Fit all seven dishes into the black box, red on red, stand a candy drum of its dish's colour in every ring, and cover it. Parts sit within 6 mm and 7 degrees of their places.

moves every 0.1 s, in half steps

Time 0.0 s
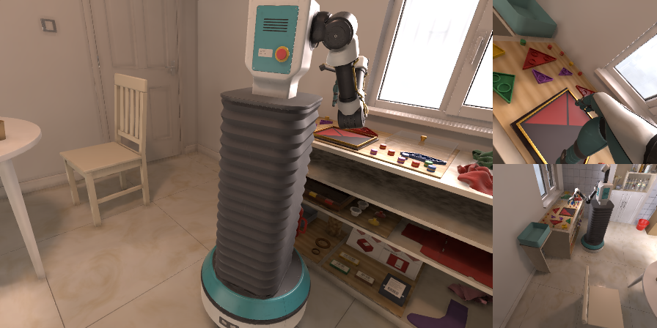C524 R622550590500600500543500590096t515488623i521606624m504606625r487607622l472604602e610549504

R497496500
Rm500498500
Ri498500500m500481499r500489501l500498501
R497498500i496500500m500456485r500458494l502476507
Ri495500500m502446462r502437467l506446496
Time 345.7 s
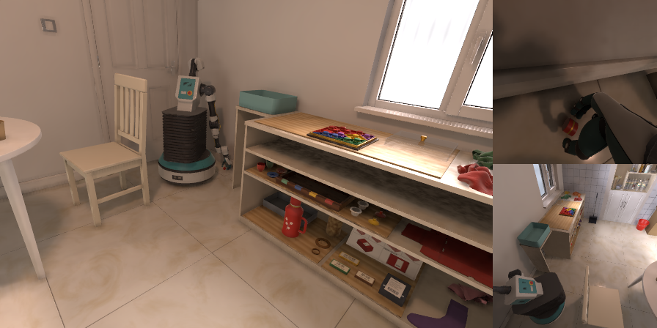C524 R462795900456590506590544497045t515517624i524577625m506577625r490540567l479539560e432669882

hold
R498496501500500500500
R500496500
hold
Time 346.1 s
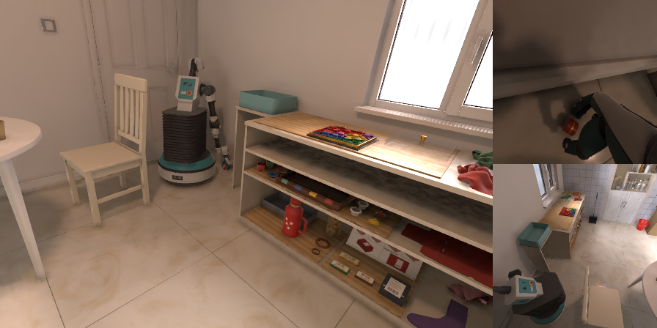C524 R462796900456589507590544497045t515517624i523577625m506577625r490540567l479539560e432669884

hold
hold
Rt500505500i500496500m500495500
hold
Ri500496500m500495500
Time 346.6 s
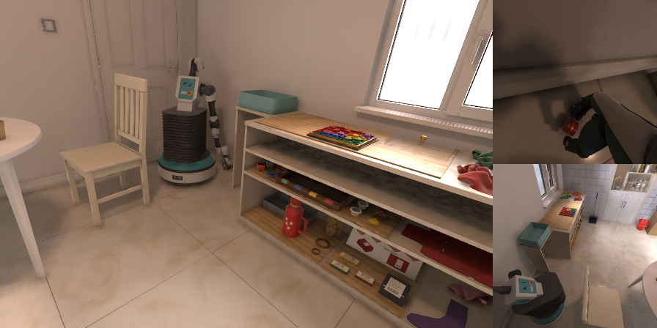C524 R462796900456589507590544497037t515521624i523574625m506573625r490540567l479539560e432669884

Rt500504500i500496500m500495500
Rt500504500i500496500m500495500
Rt500504500i500496500m500495500
Rt500504500i500496500m500495500
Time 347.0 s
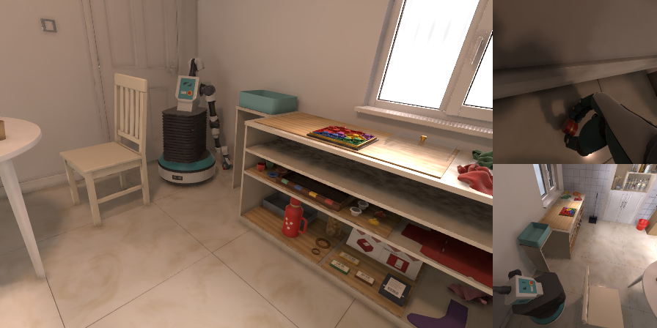C524 R462796900456589507590544497028t515525624i523569625m506567625r490540567l479539560e432669884

Rt500504500i500496500m500495500
Rt500499500i500496500m500498500
Rt500499500i500496500m501500500
Ri500496500
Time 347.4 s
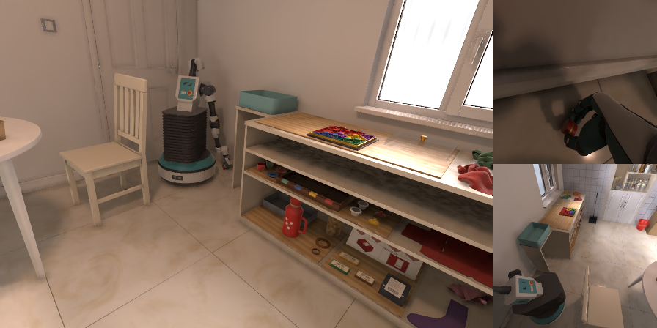C524 R462796900456589507590544497026t515524625i524565625m506565626r490540567l479539560e432669884

Ri500495500
Rt500506499i500499500m500497499r500500499l500500499
Rt501511498i500499499m499495498r500500497l500500498
Rt501513497i499498498m499495498l501500497
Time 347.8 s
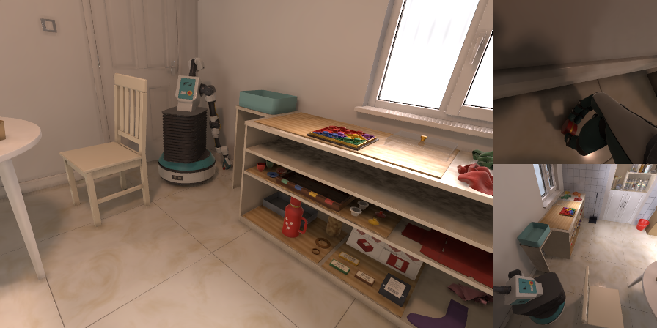C524 R462796900456589507590544497023t515526624i524564626m507564625r490540565l479539559e432669884

Rt501511497i499496498r500500497
Ri499495499m500494499r500500497l501501497
Rt501510498m500494498r500500497
Rt500507499i500497500m500496499r500500497l500500498
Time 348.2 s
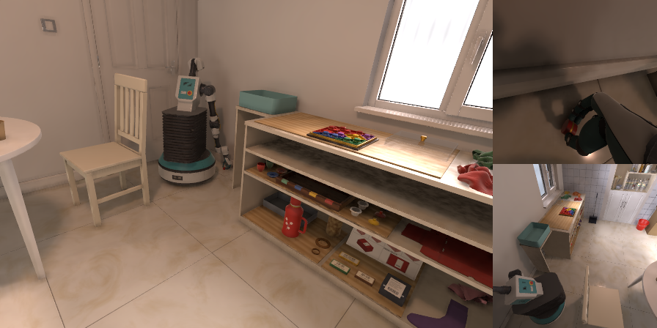C524 R462796900456589507590544497021t515526624i523563625m506563625r490540561l479540555e432669885

Rr500500497l500500498
hold
Rr500501499l500501499
R499492498
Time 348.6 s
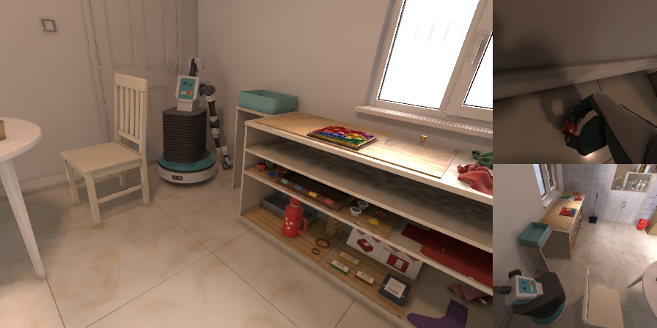C524 R463796900456589507590544497022t515526624i524562625m506563625r490540559l479541553e432669885

R499488498
R499482498
R501478502t501508499i499496499m500496499r500501500
R504476499m500496499
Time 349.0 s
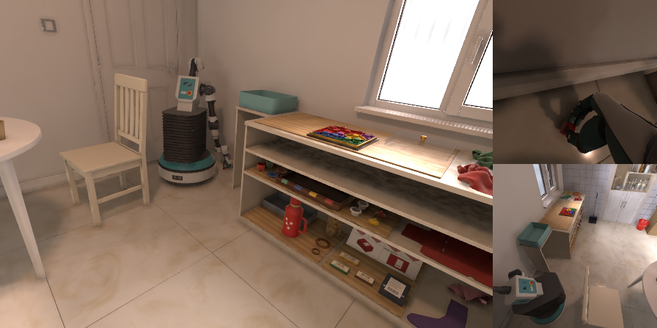C524 R463793900456589507590544497011t515534623i523560625m506560624r490541559l479541553e431669873

R507474499t500504499
R509470498t500504499i500498500m500497500r499501499
R510470500t499500501i501498501m500497501r500499507l500498506
R512472498
